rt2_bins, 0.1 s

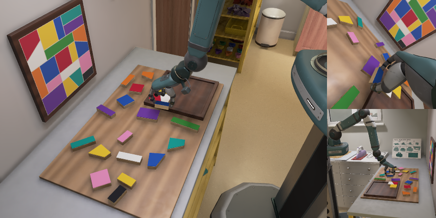R 534 -163 83, -2 -7 -100, 97 -26 0, 34, tips 16 13 124, 15 79 125, 6 45 64. Base. Camera 492 621 746, 3 -75 -66, -100 -5 0

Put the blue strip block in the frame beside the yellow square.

0 127 107 128 125 130 122 205 128 128 128 128 128 128 128 128 128 128 128 128
